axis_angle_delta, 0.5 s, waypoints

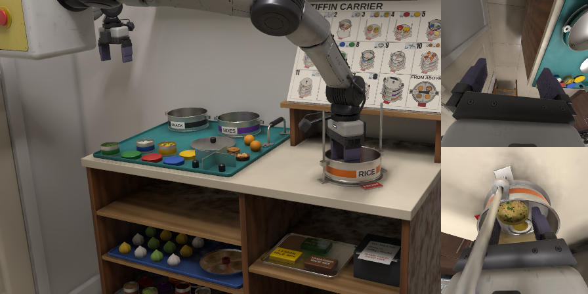R 438 -602 50, 0 0 -100, 63 78 0, 60. L 559 300 239, 0 0 -100, 0 -100 0, 94. Base. Camera -860 -1215 532, 76 58 -29, 60 -80 -5

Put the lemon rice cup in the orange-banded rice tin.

right position: 1.8 3.7 9.7; rotation: -0.03 -0.04 -1.00 4.5
left position: 0.0 -0.1 0.0
base: 0.0 0.0 0.0
